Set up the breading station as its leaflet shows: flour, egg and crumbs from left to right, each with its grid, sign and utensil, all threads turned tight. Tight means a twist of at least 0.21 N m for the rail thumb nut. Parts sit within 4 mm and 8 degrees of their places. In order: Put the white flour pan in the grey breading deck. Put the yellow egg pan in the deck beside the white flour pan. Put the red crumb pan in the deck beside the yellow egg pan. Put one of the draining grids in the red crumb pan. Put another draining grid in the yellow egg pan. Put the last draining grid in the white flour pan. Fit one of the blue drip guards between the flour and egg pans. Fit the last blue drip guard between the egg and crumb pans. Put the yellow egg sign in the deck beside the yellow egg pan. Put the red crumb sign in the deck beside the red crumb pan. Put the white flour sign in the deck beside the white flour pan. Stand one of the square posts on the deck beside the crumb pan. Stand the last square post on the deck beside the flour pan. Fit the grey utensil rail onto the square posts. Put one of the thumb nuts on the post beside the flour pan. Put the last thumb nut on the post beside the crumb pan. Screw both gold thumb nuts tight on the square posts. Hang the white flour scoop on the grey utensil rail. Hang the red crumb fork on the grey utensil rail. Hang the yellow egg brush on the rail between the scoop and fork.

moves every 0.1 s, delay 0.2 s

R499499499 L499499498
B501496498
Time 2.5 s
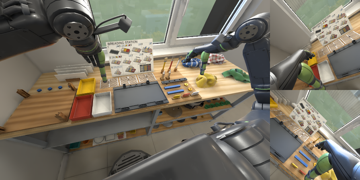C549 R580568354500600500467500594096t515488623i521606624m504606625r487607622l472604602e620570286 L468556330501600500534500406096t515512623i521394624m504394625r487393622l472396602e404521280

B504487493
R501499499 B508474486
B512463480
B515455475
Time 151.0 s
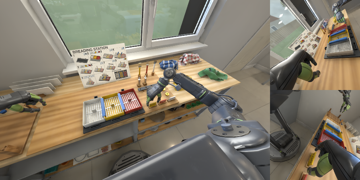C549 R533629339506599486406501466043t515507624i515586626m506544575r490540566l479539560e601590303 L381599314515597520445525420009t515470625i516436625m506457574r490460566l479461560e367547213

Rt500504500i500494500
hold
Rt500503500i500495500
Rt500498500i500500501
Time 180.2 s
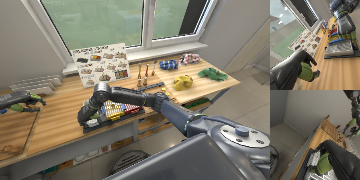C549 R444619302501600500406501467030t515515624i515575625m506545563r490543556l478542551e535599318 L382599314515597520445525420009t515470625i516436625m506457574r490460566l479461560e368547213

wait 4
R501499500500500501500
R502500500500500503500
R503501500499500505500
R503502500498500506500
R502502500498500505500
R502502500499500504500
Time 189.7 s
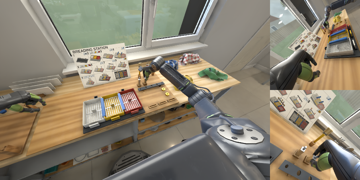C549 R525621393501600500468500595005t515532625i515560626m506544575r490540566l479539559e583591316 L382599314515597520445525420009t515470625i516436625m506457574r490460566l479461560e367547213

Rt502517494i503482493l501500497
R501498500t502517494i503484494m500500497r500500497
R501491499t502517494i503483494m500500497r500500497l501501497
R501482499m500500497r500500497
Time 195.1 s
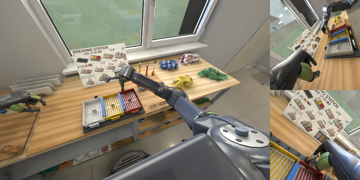C549 R479618369500600502468498595004t516533624i516559626m507545563r490543556l478542551e556596322 L382599314515597520445525420009t515470625i516436625m506457574r490460566l479461560e368547213

hold
hold
hold
Rt501510497i501489496
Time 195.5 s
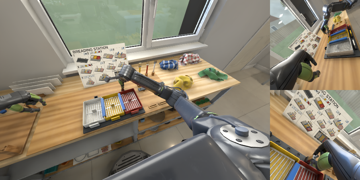C549 R479617368500600501468499595004t516533624i516559626m507545563r490543556l478542551e556596321 L382599314515597520445525420009t515470625i516436625m506457574r490460566l479461560e368547213

Rt500502500i500498500
Rt500498500i500502500
Rt500496500i500504500
Rt500492499i500508499m500500502r500499501l500499501
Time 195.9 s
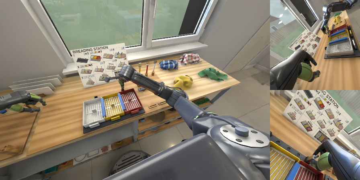C549 R479617368500600501468499595005t516533624i516559626m507545563r490543556l478542551e556596321 L382599314515597520445525420009t515470625i516436625m506457574r490460566l479461560e368547213

Rt500490500i500511500m500501504r500499502
R502499499t500494500m500500505r500498506l501498505
Ri499503500m500498508r500499504l501499504
Rm500498507r500499507l501498504
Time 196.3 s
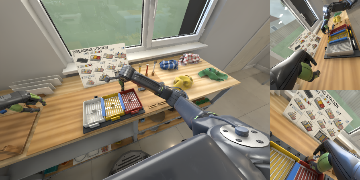C549 R479618368500600501468499595017t516525624i516568625m507545565r490542557l478541552e556596321 L382599314515597520445525420009t515470625i516436625m506457574r490460566l479461560e368547213

Rm500500502r500499505l501499503
Rm500500502r500499503l500500502
Rr500500501l500500501
Rr500500501l500500501
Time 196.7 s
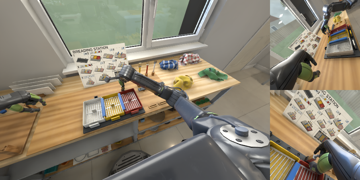C549 R480618368500600501468499595020t515522624i515571625m507544572r490540565l479538557e557596321 L382599314515597520445525420009t515470625i516436625m506457574r490460566l479461560e368547213

hold
R502494500l500501501
R505483502
R513476508
R528480518
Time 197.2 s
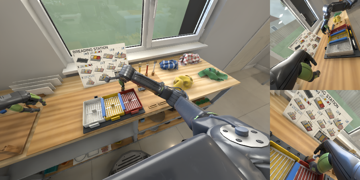C549 R480617368500600501468499595020t515522624i515571625m507543574r490540566l479539559e557596322 L382599314515597520445525420009t515470625i516436625m506457574r490460566l479461560e368547213

R540489525
R546494529
R545498529500499500500
R541501526
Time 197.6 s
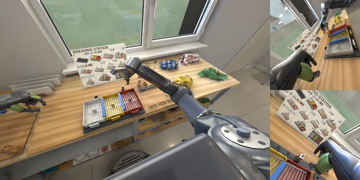C549 R491609375500600501468499595020t516522624i515571625m507543574r490540566l479539559e564592323 L382599314515597520445525420009t515470625i516436625m506457574r490460566l479461560e368547213

R534504521
R525507515
R516508509501500501500
R507504504
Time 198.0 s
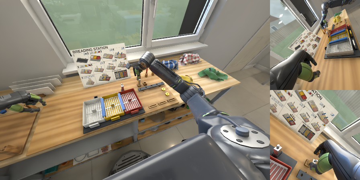C549 R508610386500600501467499594020t516522624i515571625m507543574r490540566l479539559e574589321 L382599314515597520445525420009t515470625i516436625m506457574r490460566l479461560e367547213

hold
hold
R501499499
hold
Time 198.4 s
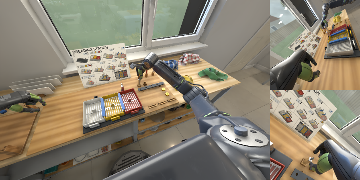C549 R512612389499600502467498594020t516522624i515571625m507543574r490540566l479539559e577590320 L382599314515597520445525420009t515470625i516436625m506457574r490460566l479461560e368547213

hold
hold
R501500499
hold
R501499499
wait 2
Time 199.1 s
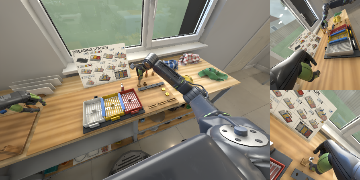C549 R512612389500600502467498594020t516522624i515571625m507543574r490540566l479539559e577590320 L382599314515597520445525420009t515470625i516436625m506457574r490460566l479461560e368547213

hold
hold
R501499499
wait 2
R501503499
R502509500499500499500
R502513500
R501514499
R501512499
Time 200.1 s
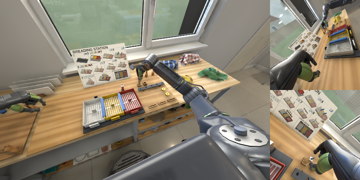C549 R512614389500600501467499594020t516522624i515571625m507543574r490540566l479539559e577590320 L382599314515597520445525420009t515470625i516436625m506457574r490460566l479461560e368547213

R501509499
R501506499e501499500
R501503499
R502500500
